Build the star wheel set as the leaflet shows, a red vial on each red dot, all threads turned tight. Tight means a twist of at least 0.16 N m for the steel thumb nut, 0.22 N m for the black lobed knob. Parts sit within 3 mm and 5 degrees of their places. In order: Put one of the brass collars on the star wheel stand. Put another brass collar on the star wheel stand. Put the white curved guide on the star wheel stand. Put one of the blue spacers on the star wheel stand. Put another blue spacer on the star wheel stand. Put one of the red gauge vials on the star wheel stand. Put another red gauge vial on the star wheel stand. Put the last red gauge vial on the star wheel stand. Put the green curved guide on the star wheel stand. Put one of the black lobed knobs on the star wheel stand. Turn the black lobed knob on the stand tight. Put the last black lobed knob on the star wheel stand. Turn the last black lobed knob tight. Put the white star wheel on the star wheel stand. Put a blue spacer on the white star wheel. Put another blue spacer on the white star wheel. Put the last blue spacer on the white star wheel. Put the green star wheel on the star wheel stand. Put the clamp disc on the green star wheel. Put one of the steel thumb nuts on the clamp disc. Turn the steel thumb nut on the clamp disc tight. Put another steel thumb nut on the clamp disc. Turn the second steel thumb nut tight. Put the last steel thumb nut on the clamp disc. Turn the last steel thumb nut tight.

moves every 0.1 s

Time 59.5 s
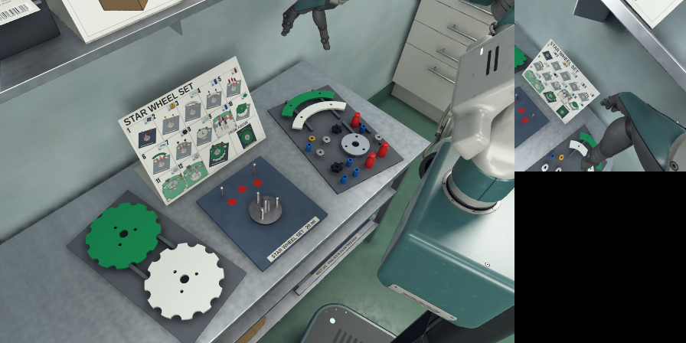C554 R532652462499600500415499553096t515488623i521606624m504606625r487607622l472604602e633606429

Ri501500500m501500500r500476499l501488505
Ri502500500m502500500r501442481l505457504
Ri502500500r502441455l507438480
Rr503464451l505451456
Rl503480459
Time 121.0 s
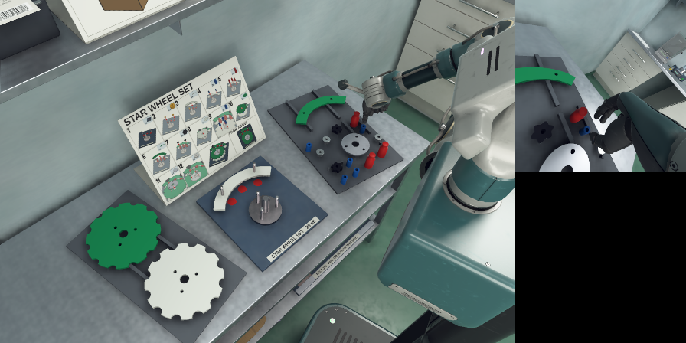C554 R593743481500600499545501589024t515527624i524566625m507566625r490540566l479539560e639637432

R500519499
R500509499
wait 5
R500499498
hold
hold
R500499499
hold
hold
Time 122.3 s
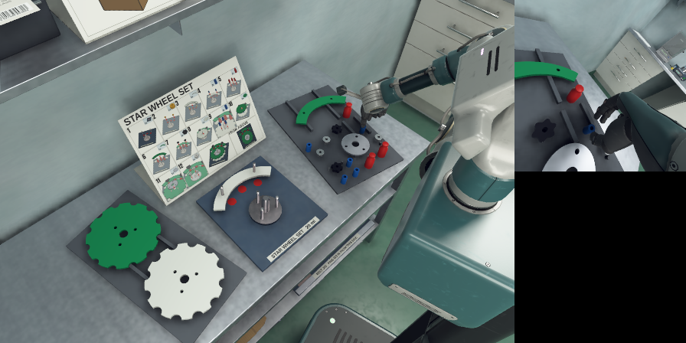C554 R592747481501600500545500589024t515527624i524566625m507566625r490540566l479539560e638642433

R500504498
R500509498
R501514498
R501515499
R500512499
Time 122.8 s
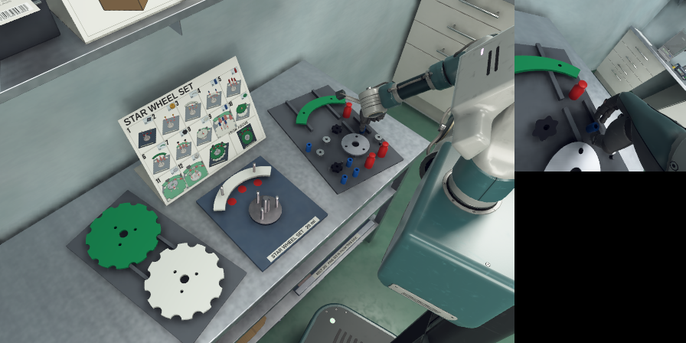C554 R592752481501600499545500589024t515527624i524566625m507566625r490540566l479539560e637646433

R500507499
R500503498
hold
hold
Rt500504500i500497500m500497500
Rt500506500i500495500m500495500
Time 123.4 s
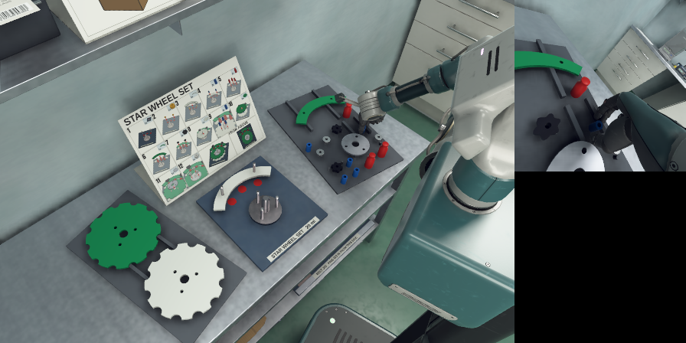C554 R592755481501600500545500589023t515528625i524565625m507566626r490540566l479539560e637648432

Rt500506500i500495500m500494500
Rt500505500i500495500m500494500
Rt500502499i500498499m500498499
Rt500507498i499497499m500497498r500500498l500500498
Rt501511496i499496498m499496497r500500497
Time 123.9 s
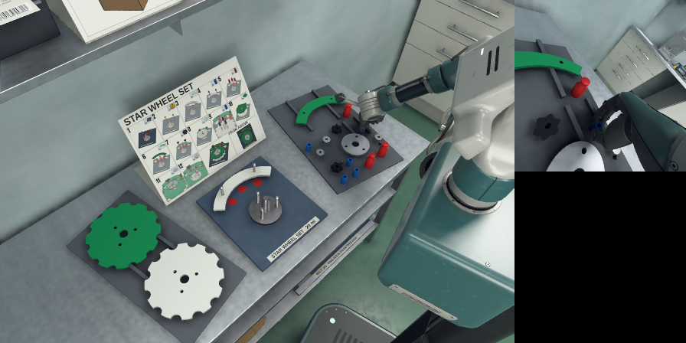C554 R592754481501600500545500589011t515534624i524560625m507560625r490540566l479539559e637648432

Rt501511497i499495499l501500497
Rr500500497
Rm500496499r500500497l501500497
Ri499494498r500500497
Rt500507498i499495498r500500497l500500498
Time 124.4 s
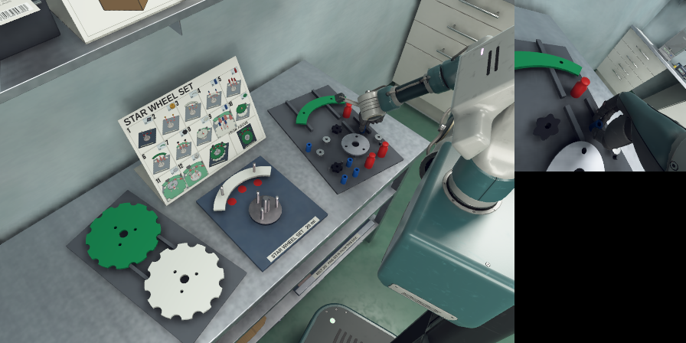C554 R592754481501600500545500589009t516536624i524560625m506559625r491540561l479539555e637648432

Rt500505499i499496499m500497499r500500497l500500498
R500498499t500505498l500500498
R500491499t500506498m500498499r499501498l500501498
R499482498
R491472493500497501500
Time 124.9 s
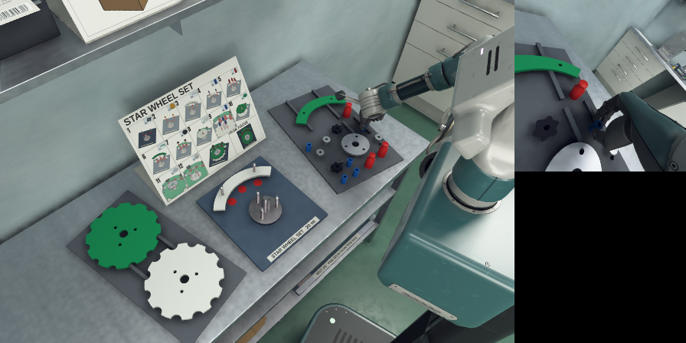C554 R592751481501600500545500589010t515535624i524560625m506559625r490541558l479540552e637645433

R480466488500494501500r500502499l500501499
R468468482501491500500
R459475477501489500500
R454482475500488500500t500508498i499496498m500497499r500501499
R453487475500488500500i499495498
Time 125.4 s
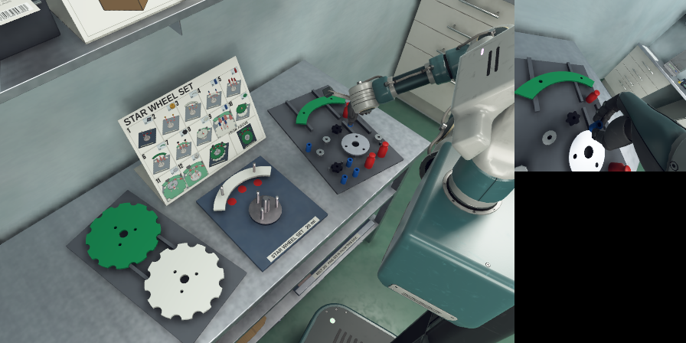C554 R575737472500600501530499596010t515535624i524560625m506559625r490543556l478541551e637642433

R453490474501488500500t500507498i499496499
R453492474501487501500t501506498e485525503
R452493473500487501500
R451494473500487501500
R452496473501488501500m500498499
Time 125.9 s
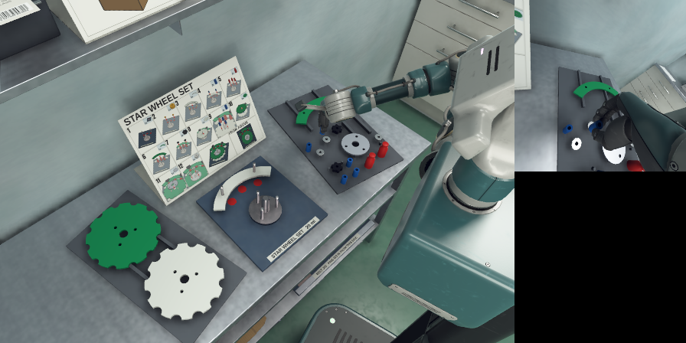C554 R550732458499600501507499600010t515535624i523560625m506559625r490543556l478541551e629657434

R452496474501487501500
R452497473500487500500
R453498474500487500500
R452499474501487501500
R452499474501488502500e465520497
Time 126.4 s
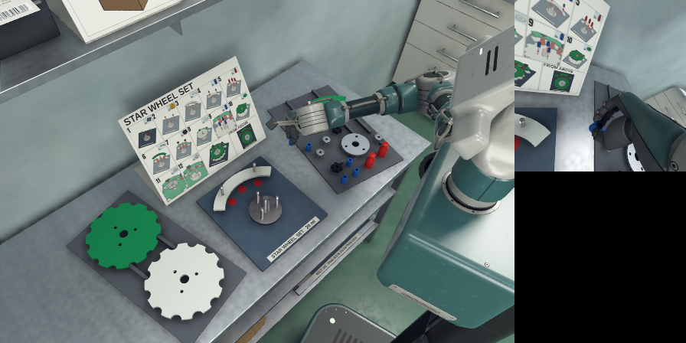C554 R524731445498600502483497599010t515535624i523560625m506560625r490543556l478541551e612673433

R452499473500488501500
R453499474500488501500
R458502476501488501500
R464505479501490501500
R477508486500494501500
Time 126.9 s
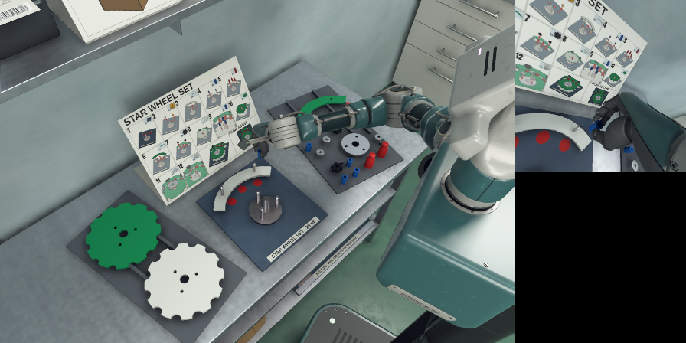C554 R501731432497600503463496593010t515535624i523560625m506560625r490543556l478541551e594682430

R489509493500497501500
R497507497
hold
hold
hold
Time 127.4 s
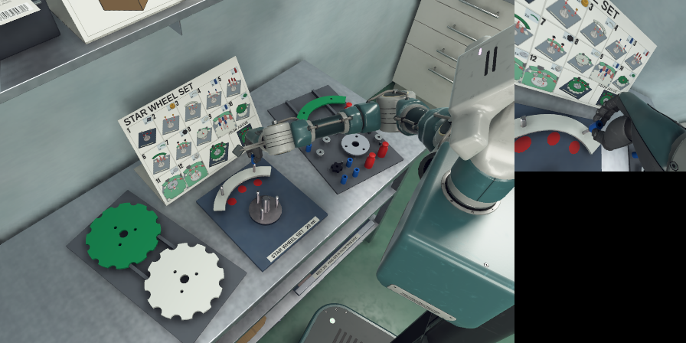C554 R497734431496600502461496592010t515535624i523560625m506560625r490543556l478541551e592684428

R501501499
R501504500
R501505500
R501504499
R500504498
